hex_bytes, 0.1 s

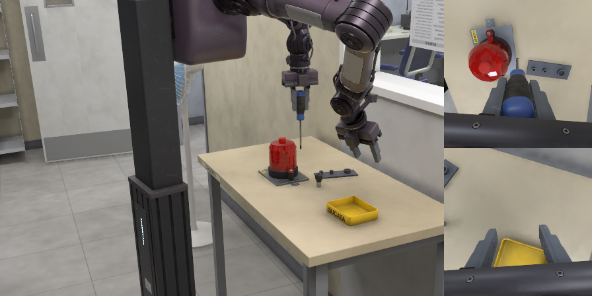R 380 532 1513, 36 86 35, 70 0 -72, 55. L 235 460 1832, 0 100 0, 99 0 15, 29. Base. Camera 1476, -2 31 95, 100 5 0

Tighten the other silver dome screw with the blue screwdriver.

8008008008008008007EE8967E78057FC801565FFF800800800
